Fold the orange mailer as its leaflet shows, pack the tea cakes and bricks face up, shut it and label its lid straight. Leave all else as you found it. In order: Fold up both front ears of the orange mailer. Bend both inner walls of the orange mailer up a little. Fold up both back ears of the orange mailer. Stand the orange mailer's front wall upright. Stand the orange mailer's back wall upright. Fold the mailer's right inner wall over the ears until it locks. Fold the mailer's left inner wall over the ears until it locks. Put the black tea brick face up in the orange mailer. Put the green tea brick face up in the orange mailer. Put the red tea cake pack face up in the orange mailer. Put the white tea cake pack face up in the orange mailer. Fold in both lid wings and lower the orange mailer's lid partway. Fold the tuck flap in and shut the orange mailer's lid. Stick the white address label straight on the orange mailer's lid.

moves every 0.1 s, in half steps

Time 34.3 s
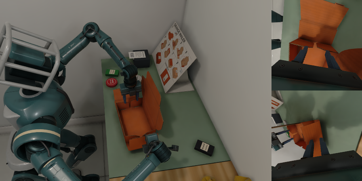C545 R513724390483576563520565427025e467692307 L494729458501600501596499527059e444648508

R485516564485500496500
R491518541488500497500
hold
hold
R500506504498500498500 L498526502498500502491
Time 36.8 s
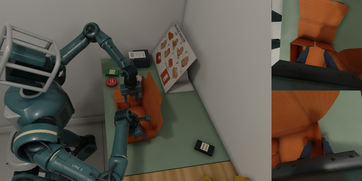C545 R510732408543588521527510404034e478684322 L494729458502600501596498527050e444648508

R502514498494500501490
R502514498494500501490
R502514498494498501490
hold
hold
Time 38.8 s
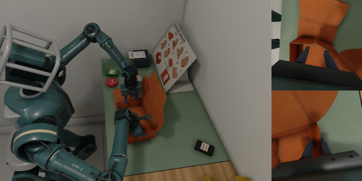C545 R511732407543588520527508404027e478684322 L494730458502600500596498527050e444649508

hold
hold
hold
hold
R500516500498498502490
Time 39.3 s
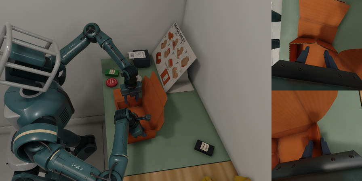C545 R511732407544588519527508404026e478684322 L494730458502600500596498527050e444649508

hold
hold
hold
hold
hold
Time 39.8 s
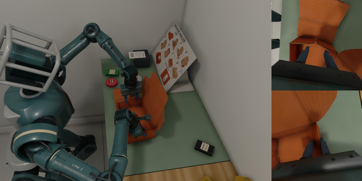C545 R511732407544588520527508404025e478684322 L494730458502600500596498527050e444649508

hold
hold
R500516502498498502490
hold
hold
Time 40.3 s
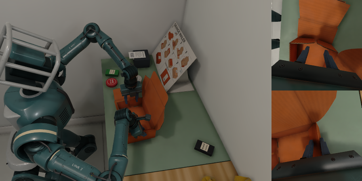C545 R511732407544588520528508404023e478684322 L494730458502600500596498527050e444649508

hold
hold
hold
R500516500498500504490
hold
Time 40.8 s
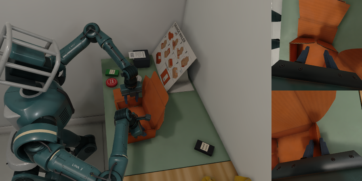C545 R511732407544588519527508404021e478684322 L494730458502600500596498527050e444649508

hold
hold
R498516502
hold
R498516502498498504490
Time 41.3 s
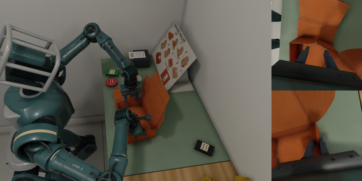C545 R511732407544588519527507404020e478684322 L494730458502600500596498527050e444649508

hold
R498516502500498504492
R498516502500498504492
R498516502500500504492
hold
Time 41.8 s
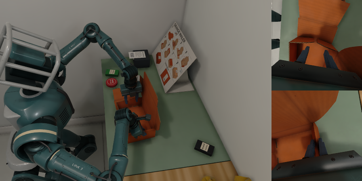C545 R511732407544588519528507404015e479683322 L494730458502600500596498527050e444649508

hold
R498514504500498504500
hold
hold
hold
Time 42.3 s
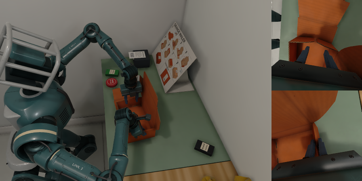C545 R511732407543588519527507404013e479683322 L494730458502600500596498527050e444649508

hold
hold
hold
hold
hold
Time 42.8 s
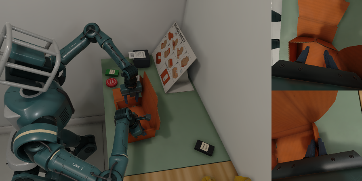C545 R511732407544588518527506404012e479683323 L494730458502600500596498527050e444649508

hold
hold
R498514502
hold
hold
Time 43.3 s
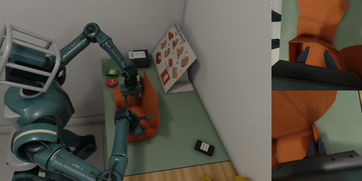C545 R511732407543588518527506404012e479683322 L494730458502600500596498527050e444649508

hold
hold
hold
hold
hold
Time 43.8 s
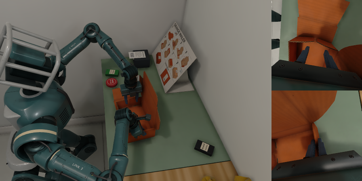C545 R511733407543588519527507404011e479684322 L494730458502600500596498527050e444649508

hold
hold
R498512502500500502490
hold
hold
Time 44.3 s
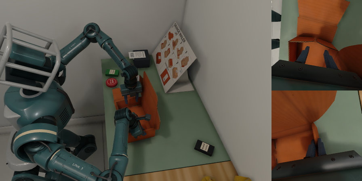C545 R511733407544588518527506404010e479684323 L494730458502600500596498527050e444649508

hold
R498512502502498504500
hold
hold
hold
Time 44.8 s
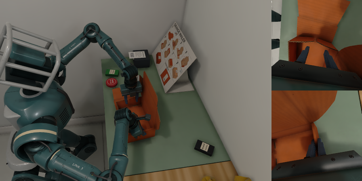C545 R511733407544588518528506404009e479684323 L494730458502600500596498527050e444649508

hold
hold
hold
hold
hold
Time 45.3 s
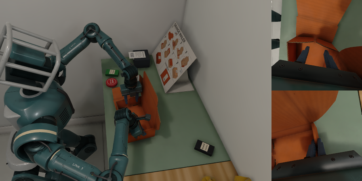C545 R511733407544588518528506404008e479684323 L494730458502600500596498527050e444649508

hold
hold
hold
hold
hold
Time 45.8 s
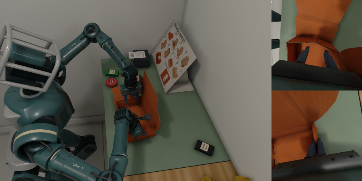C545 R511733407544588518528506404008e479684323 L494730458502600500596498527050e444649508

L491488505500498502514
L483478512498496502500
L484486522
L489504527
L494516521
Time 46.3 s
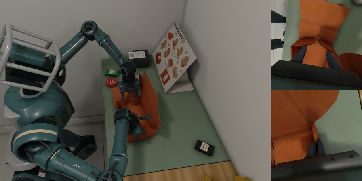C545 R511733407544588518528506404008e479684323 L492727461501600500596499528064e441648512

R498512502500500504511 L497522508
R498526500499500506500 L502522498
R500540498493500507500 L503516494
R501542494491498507500
R499544494489498505500 L502502498
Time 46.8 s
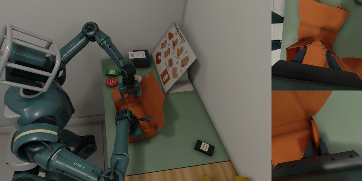C545 R510738407541590515528503404020e480685325 L491731462501600500596500528064e442649512

R499542494491500505500
R500534496493500505500
hold
R500510498498500502480
R500508498498500502500
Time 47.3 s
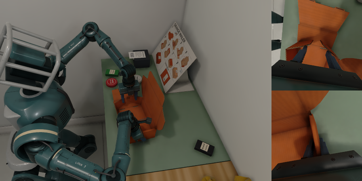C545 R510743406539591511529499404020e480687326 L491731462501600500596500528064e442649512

hold
R500506500
R500504500
hold
hold
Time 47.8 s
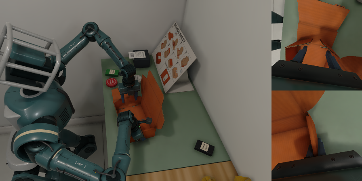C545 R510744407538592511529499404008e480687326 L491732462501600500596500528064e442649512

hold
hold
hold
R502496498499498494509 L499496492
R504488496502496486500 L498492484
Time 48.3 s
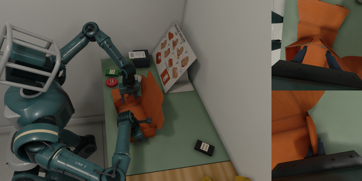C545 R510743407539591511529499404009e480687326 L491731462501600500596500528064e442649512

R505486495505498475509 L498484484
R504490500507498471500 L497476492
R502500500505500477500 L496468500e490480497
R502514500502500486500 L496468504
R502526500 L498478504
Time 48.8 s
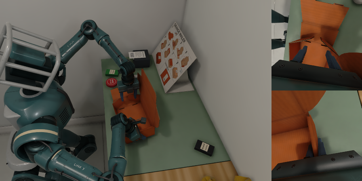C545 R511740406554583516530499405010e479688323 L490725460501600500596499528064e440645511

R500534500499500494510 L500492502500500502500
R498534498499500494503
R494534497499500494497
R494534497
R492532497499500494500
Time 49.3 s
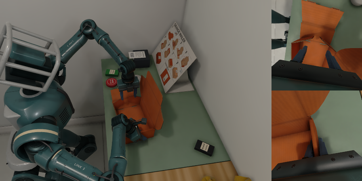C545 R511742407554583516530499405016e479688323 L490723460500600500596500528064e440645511

R496528496499500494497
hold
L500500500
hold
hold
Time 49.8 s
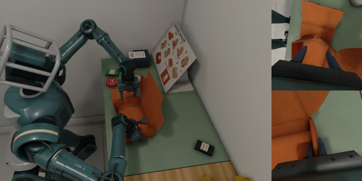C545 R511742407554583516531499405013e479688323 L490724460500600500596500528064e440645511

hold
hold
hold
hold
R496534496
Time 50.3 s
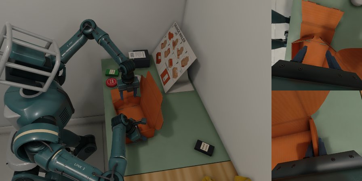C545 R511742407554583516531499405013e479688323 L490723460500600500596500528064e440645511

R496540496
R495540495
R495540495
hold
hold
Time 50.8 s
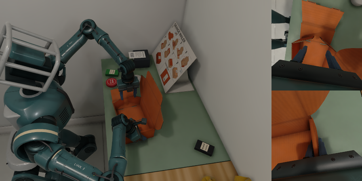C545 R511742407553583516531499405013e479688323 L490723460500600500596500528064e440645511

R495528495 L493508509500498500516
R493516493 L484516518500496500500
R493506491 L486522516500496502500
R495498491 L495522507
R499498494 L500520502
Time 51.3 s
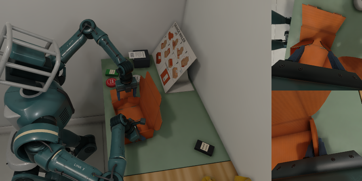C545 R510741406554583516531498405013e478688323 L488727463499600500595501531080e439647514

R500502498501498494500 L502516498502500500492
R502504498 L501516494
L503518488500500500488
L504518485
L506520483
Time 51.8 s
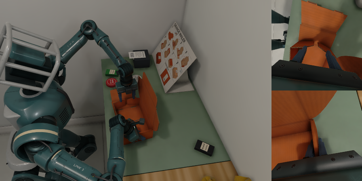C545 R510741406555582516531498405013e478688322 L488729461501600501595499531065e440647512

hold
hold
hold
hold
R498502496500504500494 L499522494498504504496
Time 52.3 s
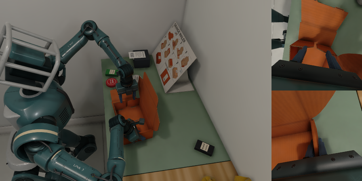C545 R510741406556581516531498405012e478688322 L489729460501600501595498531064e441647511

R495500495500506500494 L499524488498506504500
R496500498500504500495
L497522494
hold
L496522498
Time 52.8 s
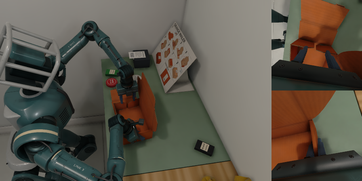C545 R509740405556582515528499404009e478688322 L489729458501600501596499528060e442647510

hold
hold
R500504500498498498509
R500508500
R500514500
R500522500
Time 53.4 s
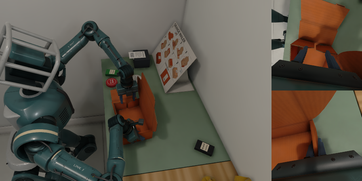C545 R509741405556581515528498404010e478688322 L489729458501600500596499528060e442647510

R500528500
R500534500498498500510
R500534500498498500503
R500530500498500500497
hold
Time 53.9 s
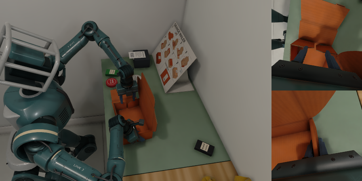C545 R509742405554583515529499404016e478689322 L489729458501600500596499528060e442647510

R502528500500500496500
R502526500499500494497
R502526500499500494496
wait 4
R502534500
R502540500
hold
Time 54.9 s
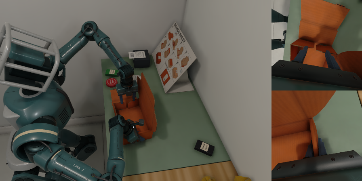C545 R509742405555582515529499404012e478689322 L489729458501600500596499528060e442647510

hold
R502540498500502496497
R502540498
R500540498499502494503
hold
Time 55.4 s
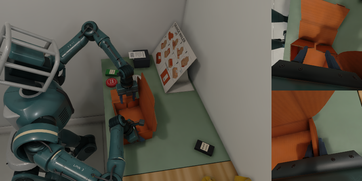C545 R509742405554583515528499404014e478689322 L489729458501600500596499528060e442647510

R500542498
R500544498
R502548498
R502550498
hold
hold
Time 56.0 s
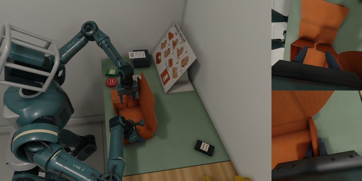C545 R509743405553584515528500404014e478689322 L489729458501600500596499528060e442647510

R502530496499502490486
R503516494
R503512494
R504514496
R504522498
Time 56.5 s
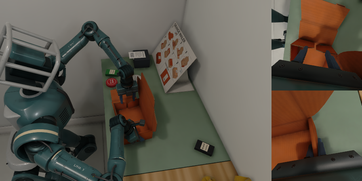C545 R509742405552584514528499404009e478689322 L489729458501600500596499528060e442647510

R504528498
R504530496
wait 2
R504532496501500488508
R504536496
R504538496
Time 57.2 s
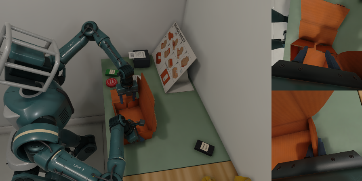C545 R509742405553584514528499404010e478689322 L489729458501600500596499528060e442647510

R502540496
hold
hold
R502532496501500492510 L495492505500506500500
R502522496501500492503 L493468513498512498460
R502512496 L494462521493522491460e464486534
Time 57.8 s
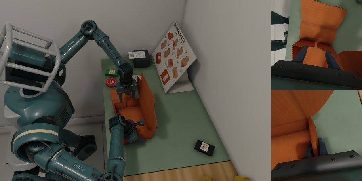C545 R509742405553584514528499404013e478689322 L488726459502600499597498524059e440647512

R502506496501500490495 L493474529490530487460
R502504496 L490490531492534485460
L490496533492536485460
L490498533490536485500
R504508498500500496497 L490500531490534485500
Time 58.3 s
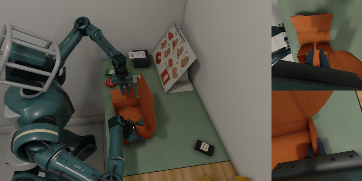C545 R509742405555582515527499404009e478689322 L486722468513598489599486495014e427649526

R516508500500504496500 L492500531490534485500
R533508504500508496500 L492500533492536485500
R545506509500510496500 L494502533492536485500
R545506509500510496500 L498502532490534485500
R531506504 L504506532490534485500
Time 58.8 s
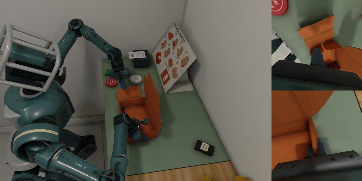C545 R515742406555583511522499402009e480689326 L483722476521594475589471466000e415658537

L508508533490536483500e464530522
L514510533490536485500
R506506499 L520510534492534485500
L520514534492534485500
L520514534490536483500
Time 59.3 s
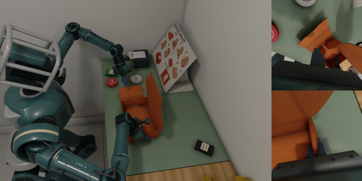C545 R517742406555583511521499402009e480689326 L487724484524589461572457446000e408667542

R506506499499502494500 L520514534490536483500
L522512534490536483500
L520512534492536485500
L520514536492536485500
L520514534492536483500
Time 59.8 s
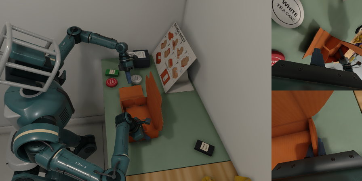C545 R517742407555583511521499402009e480689326 L492727493521581446544443431000e409673543

L520518534490536483500
L517536528492532485500
L515556522495526489500e527526491
L511564507497516494500e523524491
L507560489e519520492
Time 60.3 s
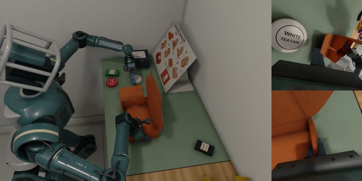C545 R517742407555583511521499402009e480689326 L496738500514575435516433427000e416680541

Re502496502 L508526469e514506496
L511488456e507490495
L510452450e509476495
L509436453500500500510e507470495
L510434447500500500507
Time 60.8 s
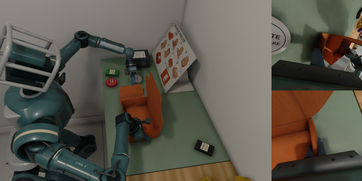C545 R517742407555583511521499402009e480688326 L498733490514575435515434427000e419677539

L513442436500500500534
L516460426502500500500
L517482423506500501540
L516504430512500503537e543476471
L513520442515500504500e543476469
